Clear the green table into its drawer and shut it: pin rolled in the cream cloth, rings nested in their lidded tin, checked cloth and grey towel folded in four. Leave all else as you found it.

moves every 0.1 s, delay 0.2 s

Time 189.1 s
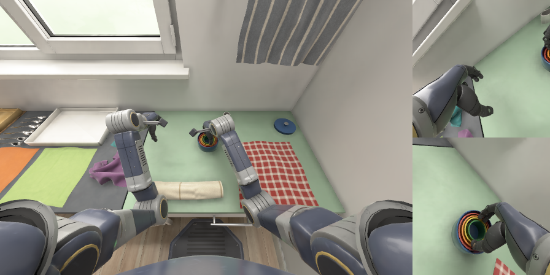C553 R504641357499600501475499597059t515509624i524583625m506583625r490542556l478541551e545627272 L444623354500600509499509400076t515499624i524408625m506408625r490460566l479461559e455628271 E500553

Rr500499504l500499503
Rr500500503l501499504
Rr500500502l501499504
Rr500500502l501500504
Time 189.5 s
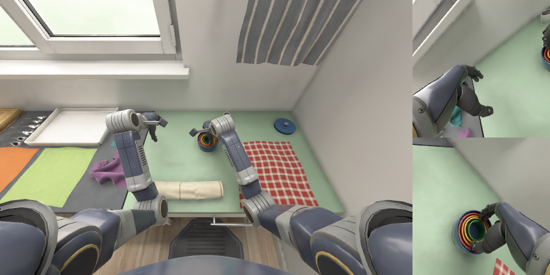C553 R504641357499600501475499597062t515508624i524585625m506585625r490540562l478539556e545627272 L444623354500600509499509400076t515499624i524408625m506408625r490460566l479461559e455628271 E500553

Rr500500502l500500502
Rr500500502
Rr500500502
R501496500
R501490500
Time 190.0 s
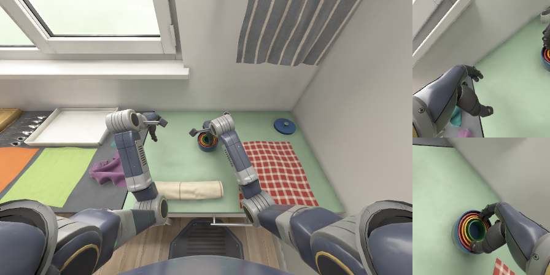C553 R504641357499600501475499597063t515508624i524585625m506585625r490540565l478539560e545627272 L444623354500600509499509400076t515499624i524408625m506408625r490460566l479461559e455628271 E500553

R502486500499500500500
R502485500
R504486504
R507488510500501500500
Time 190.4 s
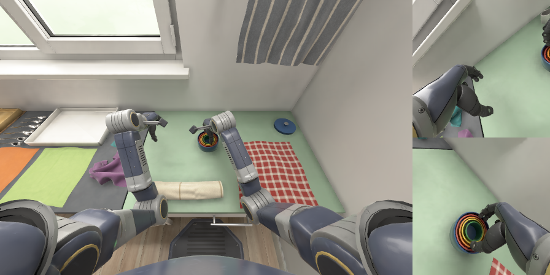C553 R504636358500600500475500597063t515508624i524585625m506585625r490540566l478539560e544625275 L444623354500600509499509400076t515499624i524408625m506408625r490460566l479461559e455628271 E500553

R512492516500502499500t500501500i500499500m500499500
R515495523500503500500
R517496528500504500500t500504500i500498500
R519497529500504500500t500501500i500499500
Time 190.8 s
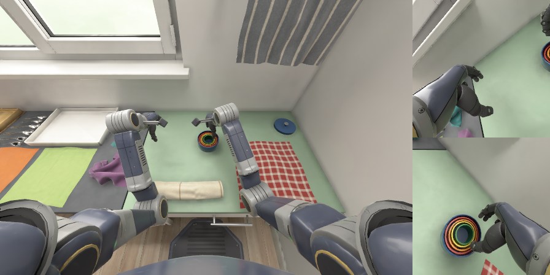C553 R508632363500600500477500597062t515508624i524585625m506585625r490540566l478539560e544623279 L444623354500600509499509400076t515499624i524408625m506408625r490460566l479461559e455628271 E500553

R520498530501504500500t500503500i500498500m500498500
R520498530501504500500t499500500i499500500m500499500
R519497529501504500500t500501500
R519497529500504500500
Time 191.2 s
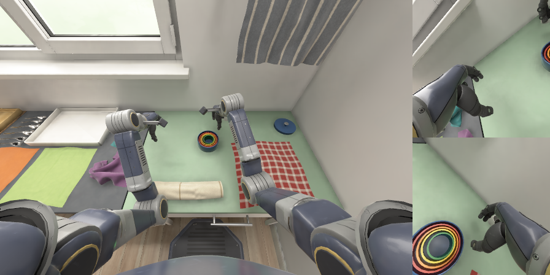C553 R517631378500600499483501599057t515511624i524583625m506583625r490540566l478539560e544617288 L444623354500600509499509400076t515499624i524408625m506408625r490460566l479461559e455628271 E500553

R518498530500504500500i500499500m500499500
R518498530501504500500
R517499527501504500500
R515502523501503500500
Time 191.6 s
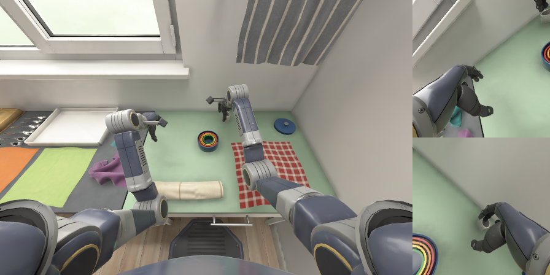C553 R525631392500600499489501599057t515511624i523583625m506583625r490540566l478539560e546610297 L444623354500600509499509400076t515499624i524408625m506408625r490460566l479461559e455628270 E500553

R513506519
R510509514
R507511512
R507513511
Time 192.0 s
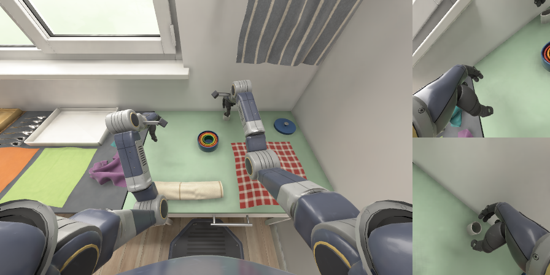C553 R531633401500600499492501600057t515511624i523582625m506583625r490540566l478539560e547604302 L444623353500600509499509400076t515499624i524408625m506408625r490460566l479461559e455628270 E500553

R505509508
R503504503
hold
hold
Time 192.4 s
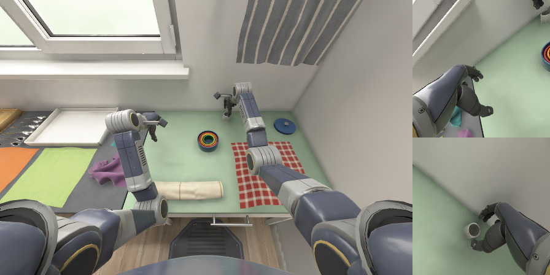C553 R533637405500600499492501600057t515511624i523582625m506583625r490540566l478539560e548602303 L444623353500600509499509400076t515499624i524408625m506408625r490460566l479461559e455628270 E500553

hold
hold
R499505499t500501500
R499510498
R500511498
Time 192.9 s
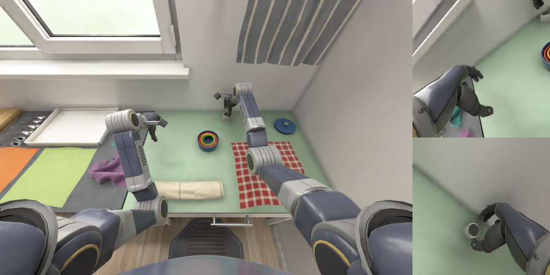C553 R533638405500600500492500600057t515511624i523582625m506583625r490540566l478539560e548602303 L444623353500600509499509400076t515499624i524408625m506408625r490460566l479461559e455628270 E500553

R500510499501501500500
R500509499
R500507499500500500500
R500506499
